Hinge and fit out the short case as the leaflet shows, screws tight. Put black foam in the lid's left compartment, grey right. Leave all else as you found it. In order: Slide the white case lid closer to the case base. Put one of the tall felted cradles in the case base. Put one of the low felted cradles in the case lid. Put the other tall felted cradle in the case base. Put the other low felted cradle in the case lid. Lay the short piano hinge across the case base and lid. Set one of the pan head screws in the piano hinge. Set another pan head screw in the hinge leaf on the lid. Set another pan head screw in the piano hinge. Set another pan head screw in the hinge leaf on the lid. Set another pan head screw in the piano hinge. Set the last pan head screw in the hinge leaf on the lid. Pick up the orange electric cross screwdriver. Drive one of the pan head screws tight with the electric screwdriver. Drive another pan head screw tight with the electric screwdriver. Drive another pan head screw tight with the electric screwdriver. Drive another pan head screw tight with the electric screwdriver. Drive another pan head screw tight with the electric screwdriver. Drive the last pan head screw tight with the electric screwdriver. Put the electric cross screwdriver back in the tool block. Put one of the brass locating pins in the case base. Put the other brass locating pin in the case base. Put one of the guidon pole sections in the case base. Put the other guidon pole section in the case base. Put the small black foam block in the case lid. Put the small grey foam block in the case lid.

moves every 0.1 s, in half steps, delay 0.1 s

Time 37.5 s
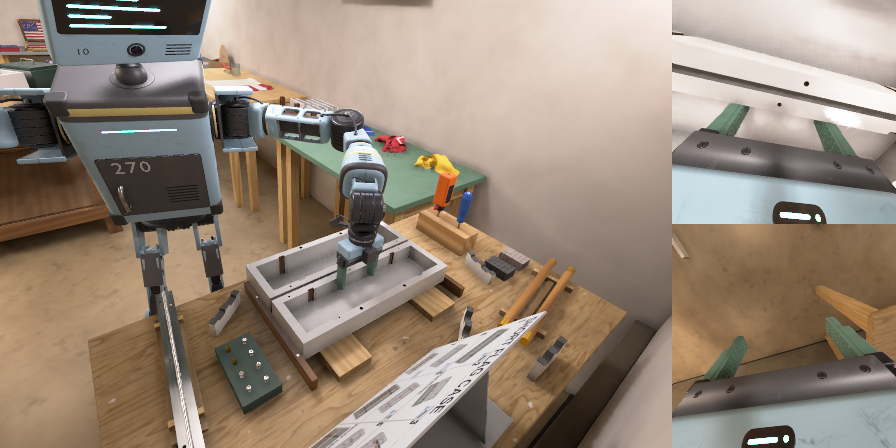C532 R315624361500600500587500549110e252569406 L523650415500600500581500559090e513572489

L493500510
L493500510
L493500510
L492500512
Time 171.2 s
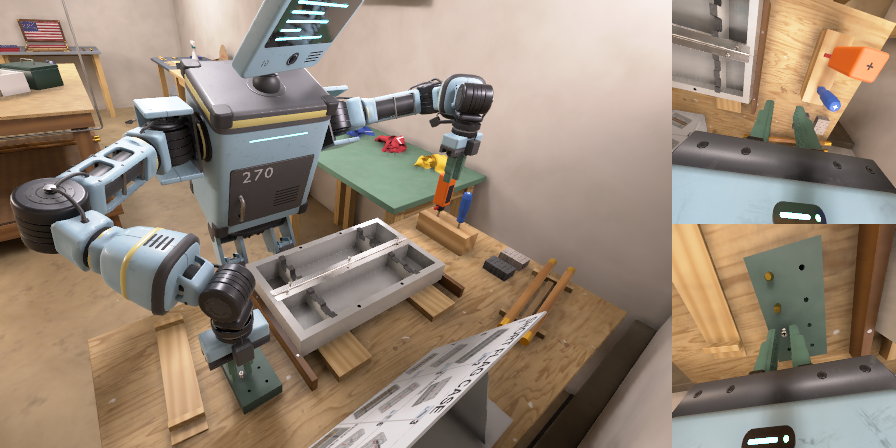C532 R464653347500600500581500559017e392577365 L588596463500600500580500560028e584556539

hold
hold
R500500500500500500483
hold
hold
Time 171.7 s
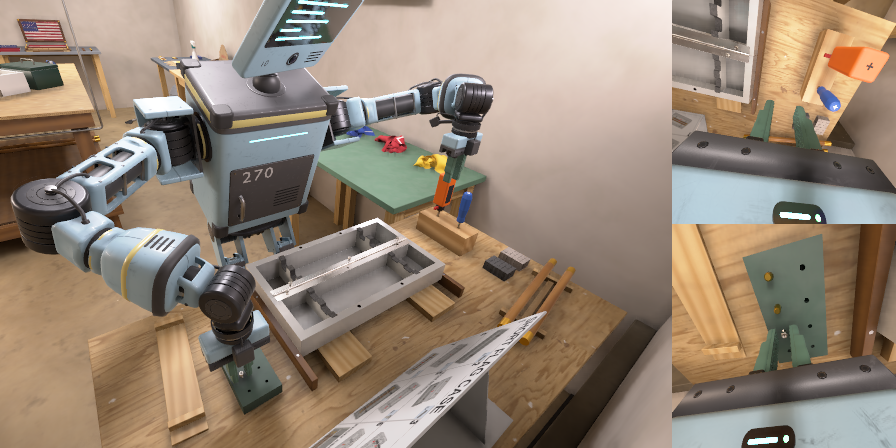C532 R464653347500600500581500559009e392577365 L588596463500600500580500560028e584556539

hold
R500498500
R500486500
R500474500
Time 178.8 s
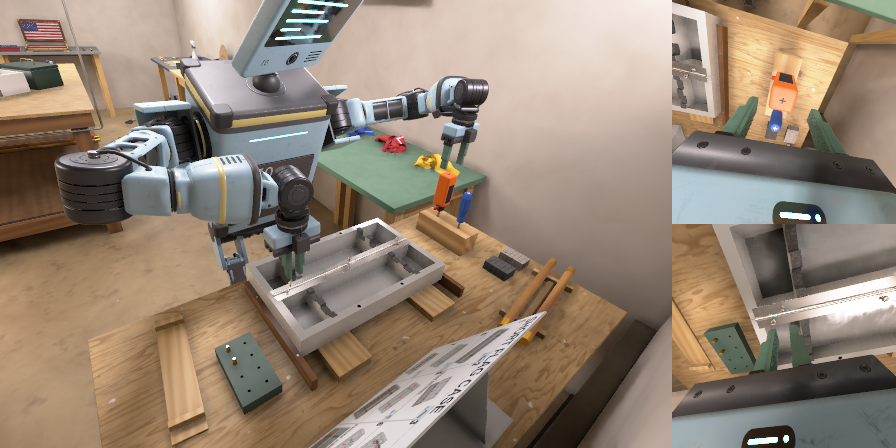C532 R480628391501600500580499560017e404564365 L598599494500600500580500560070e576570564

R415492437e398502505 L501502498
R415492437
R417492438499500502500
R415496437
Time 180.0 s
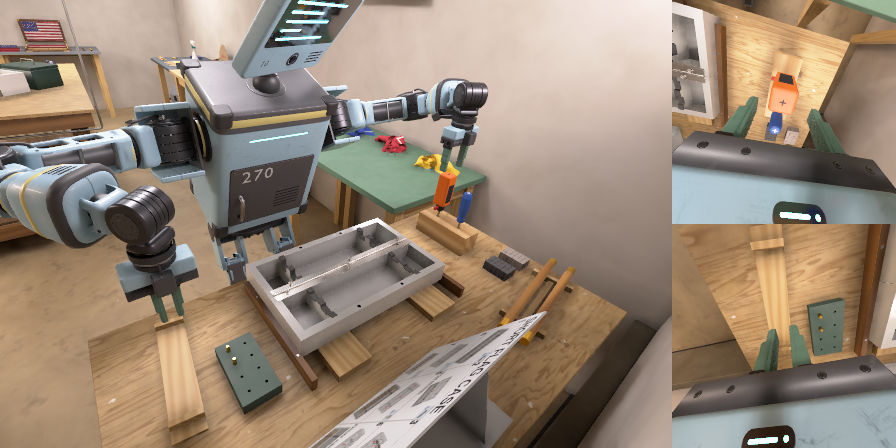C532 R431624356500600500580499560017e357569378 L598600494500600500580500560070e577570564

hold
hold
R500500500 L499526497500502500494
L496552494500504500500
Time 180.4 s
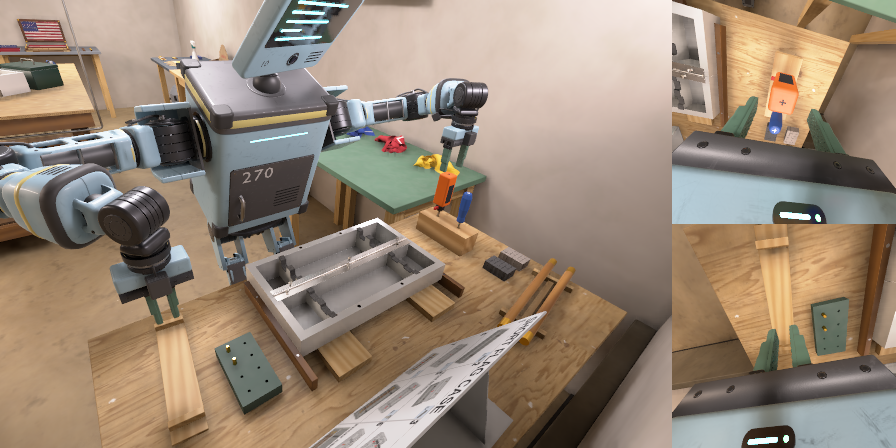C532 R431624356500600500580500560017e357568378 L598600494500600500580500560068e576570565

L497566497
L501568498
L500568500
L500564500
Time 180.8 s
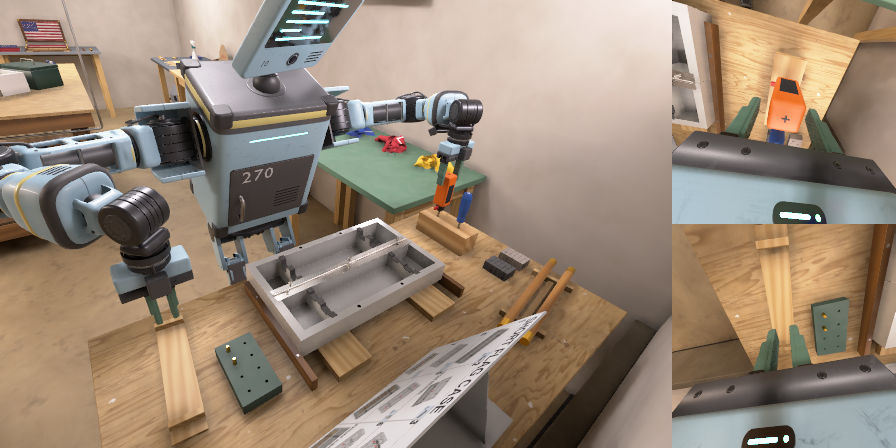C532 R431624356500600500580500560017e357569378 L597615493500600500581500558064e575573567

L500546500
L500528500
L500512500
hold
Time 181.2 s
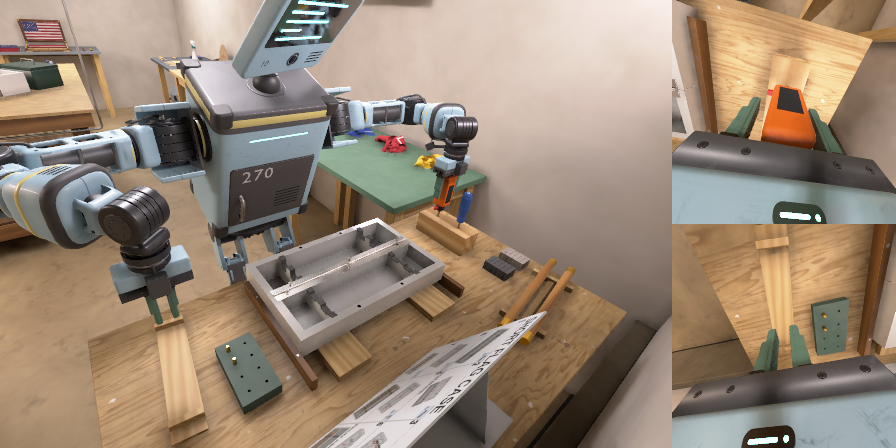C532 R431624356500600500580500560017e357569378 L597624493500600500581500558064e575574567

hold
L500500500499500502460
L500500500499500502460
L500500500500500500460
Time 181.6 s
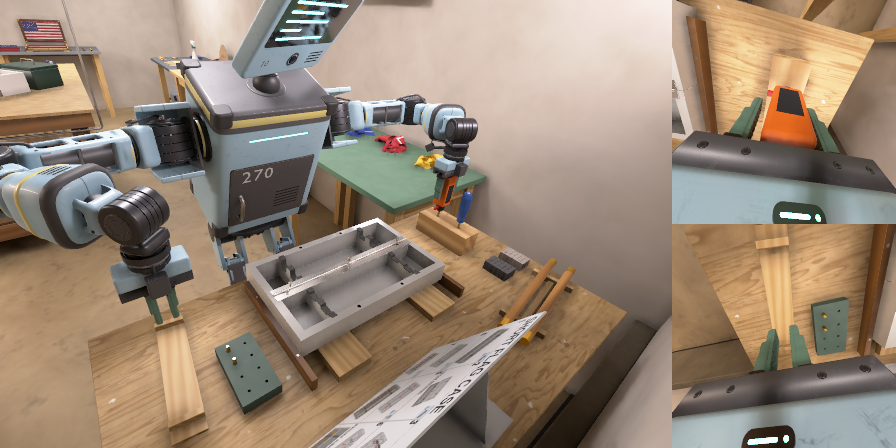C532 R431624356500600500580500560017e357569378 L597624493500600500581500558045e575574567

L500500500500500500460
L498498499500500500490
L498498499500500500490
L500498500500500500490
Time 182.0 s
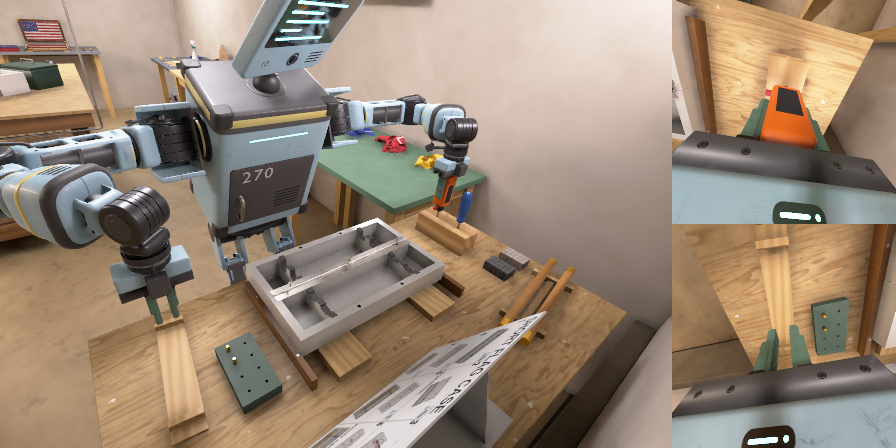C532 R431624356500600500580500560017e357569378 L597624493500600500581500558042e575574567

hold
hold
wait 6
L500496500
hold
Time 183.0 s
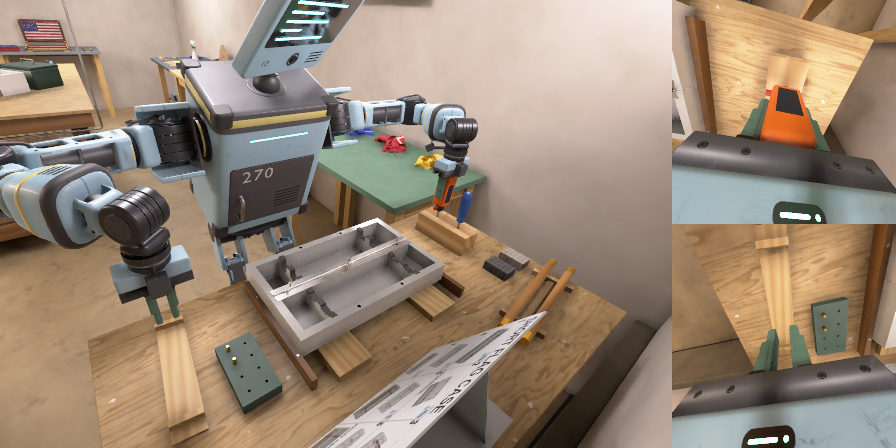C532 R431624356500600500580500560017e357569378 L597624494500600500581500558042e575574567

hold
hold
L500474500
L500448500
L500434500
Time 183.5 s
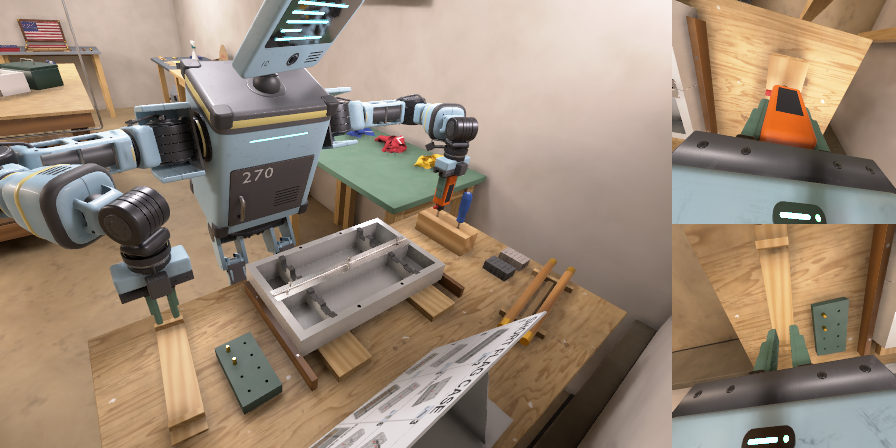C532 R431624356500600500580500560017e357569378 L598620493500600500581500558042e575573567

L500430500
L500430500
L497432497
L483444486
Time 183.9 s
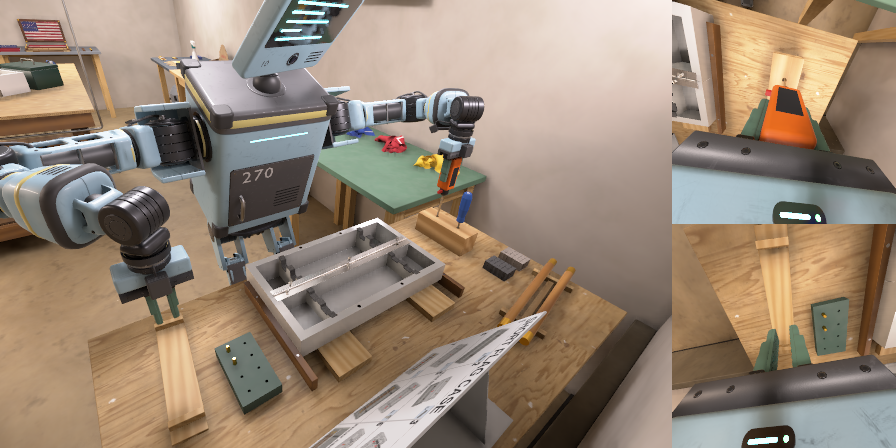C532 R431624356500600500580500560017e357569378 L598605493500600500581500558042e576571564

L468456469
Re501500498 L449470450e515468467
L435480435
L428486429
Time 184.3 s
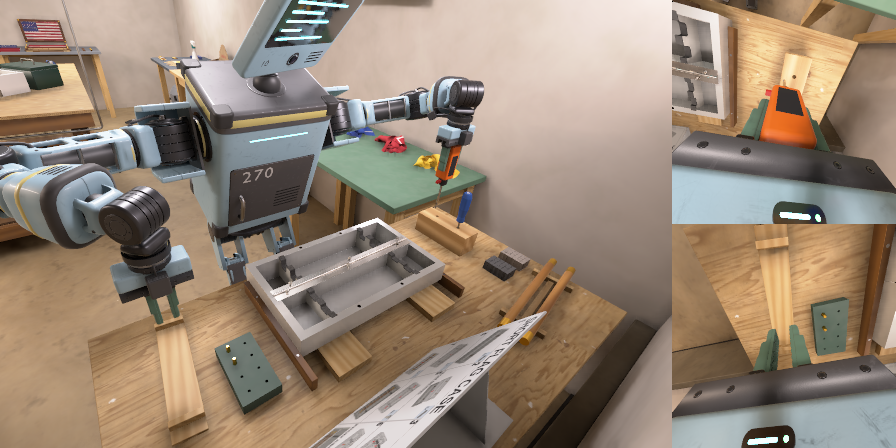C532 R431624356500600500580500560017e357568378 L589597485500600500581500559042e580564557

L426494428
L428492429e514458435
R500500500 L428492429
L427492426
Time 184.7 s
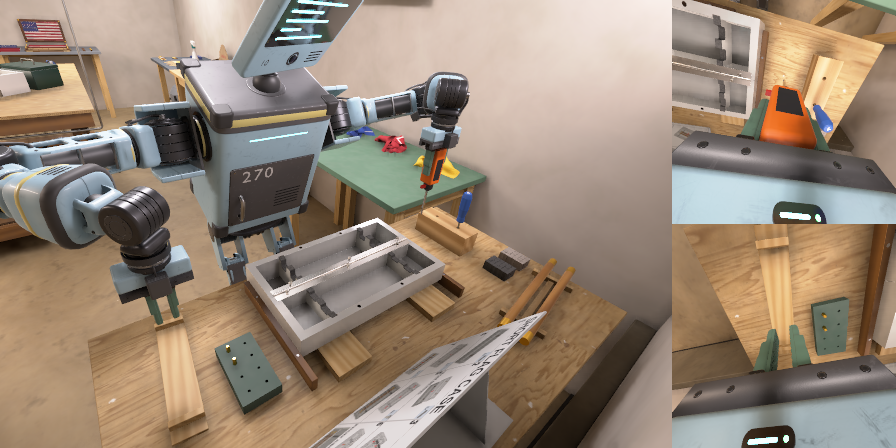C532 R431624356500600500580500560017e357569378 L573595469501600500581499558042e583556542

L429496427499498502500
L435506435
L448516447e498478434
L468526469
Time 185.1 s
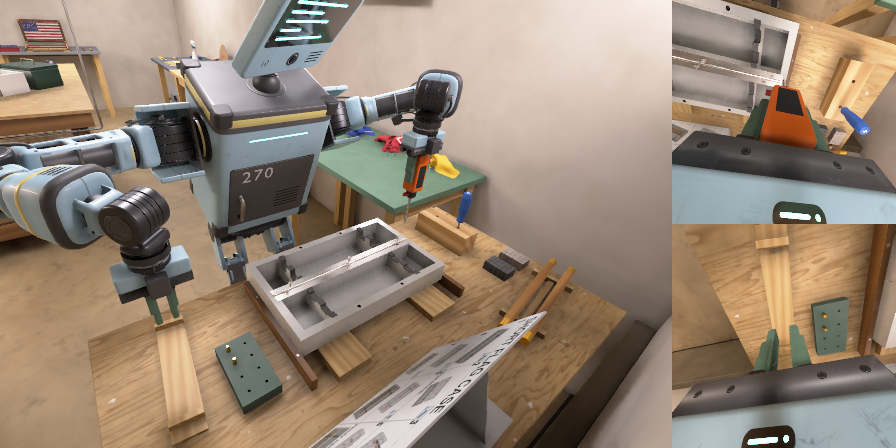C532 R431624355500600500580500560017e357569378 L558596455500600500581500559042e584549526

L487528487
L499520497
L500508500
L500502500
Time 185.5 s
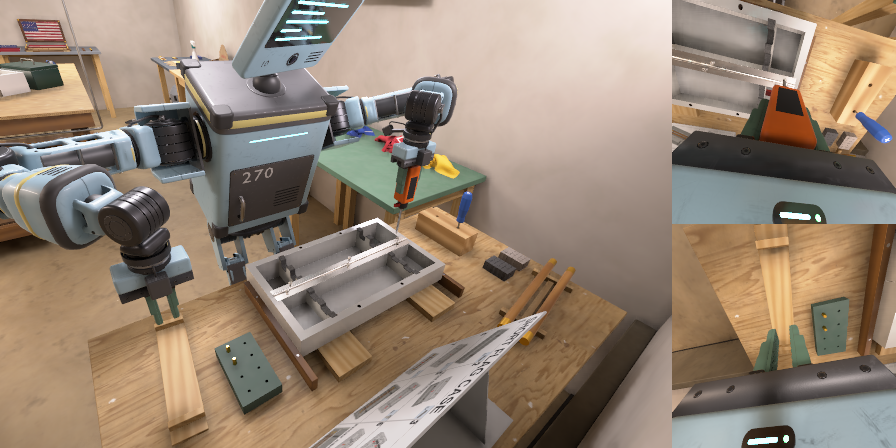C532 R431624356500600500580500560017e357569378 L555601452500600500581501559042e584551524

hold
hold
hold
hold
L506498496
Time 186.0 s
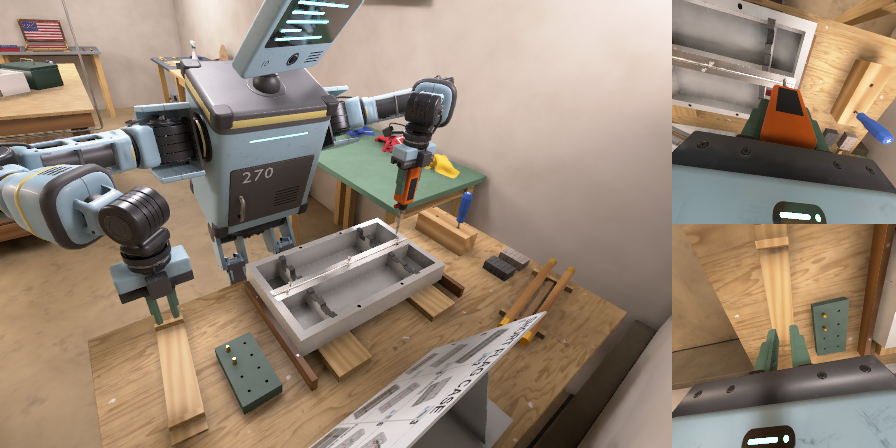C532 R431624356500600500580500560017e357569378 L555601452500600500581501559042e584551524

L509500492503500499500
L506504494
L503506497
hold
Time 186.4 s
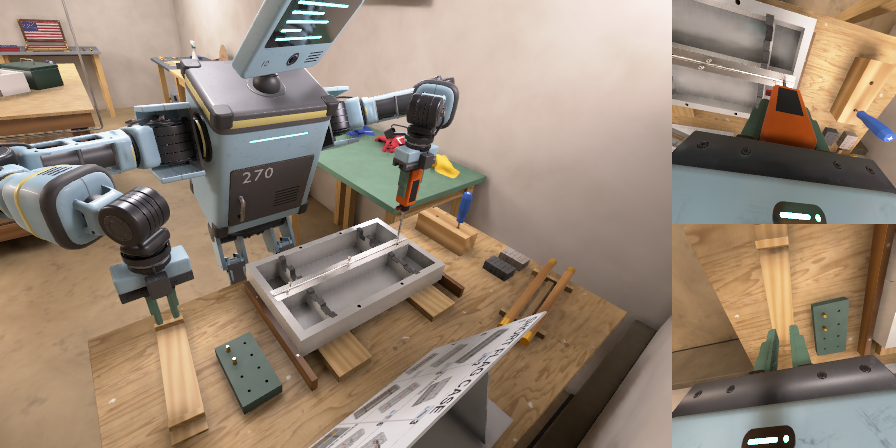C532 R431624355500600500580500560017e357569378 L556602450500600501581499559042e584551522

hold
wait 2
L500500500
hold
hold
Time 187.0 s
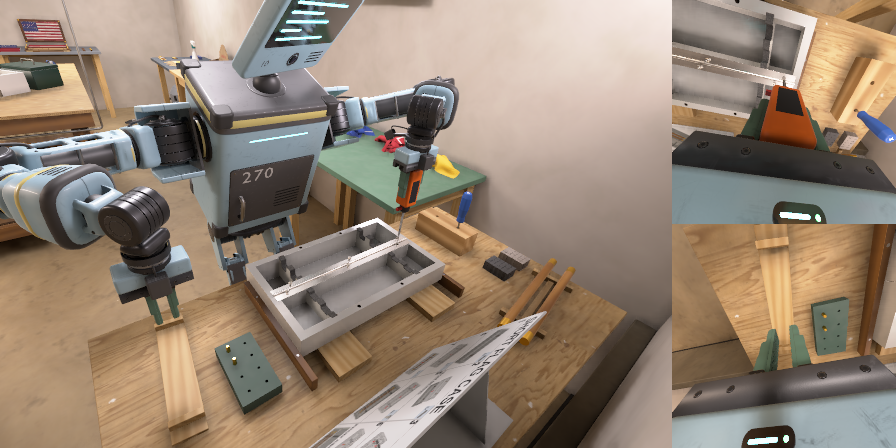C532 R431624356500600500580500560017e357569378 L557603451500600501581499559042e585551522

hold
L498502499
L498508499
L500512500
L502512501
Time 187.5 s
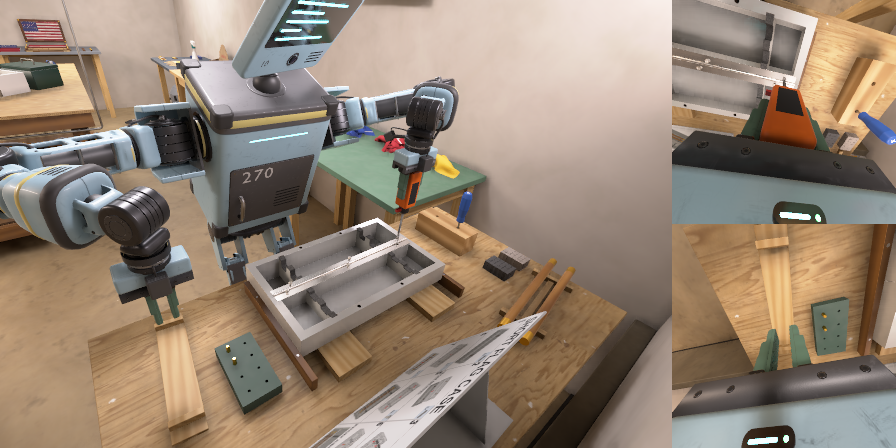C532 R431624356500600500580500560017e357569378 L556604451500600501581500559042e585552522

L502514501
L502516501
L502518501
hold
